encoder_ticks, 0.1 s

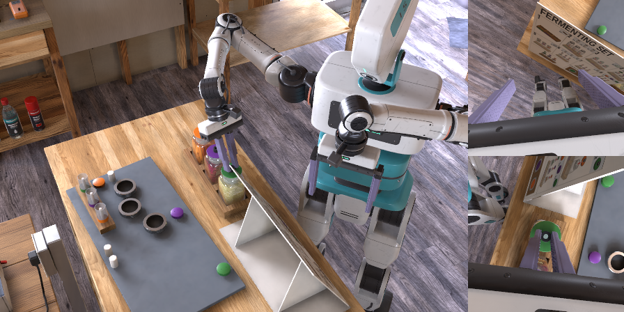R joints 73 120 -70 138 -67 72 -44, 252 -360 160, 16 30 -94, 88 -48 0, 20. L joints 128 9 -97 71 -54 102 -117, 440 18 375, 0 0 -100, 0 -100 0, 128. Torso joints 406. Base. Camera 1362 165 1374, -66 -30 -69, -41 91 -1
2875,3412,1247,3621,1285,2865,1542,20,3509,2151,945,2853,1435,3205,719,128,406,0,0,2048

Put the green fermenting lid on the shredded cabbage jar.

2871,3413,1237,3623,1276,2855,1539,0,3509,2151,945,2853,1435,3205,719,128,406,0,0,2048
